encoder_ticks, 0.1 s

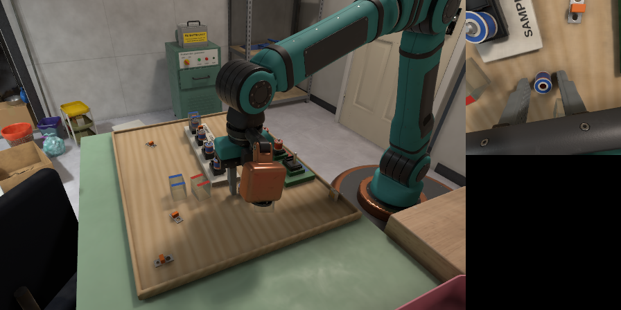R joints -27 17 88 0 75 -75, 740 347 868, 0 0 -100, -98 -22 0, 36. Camera 816 833 1263, -9 -84 -54, -99 11 0
1740,2243,3050,2047,2897,1191,36

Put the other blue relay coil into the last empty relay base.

1740,2243,3050,2047,2898,1191,15
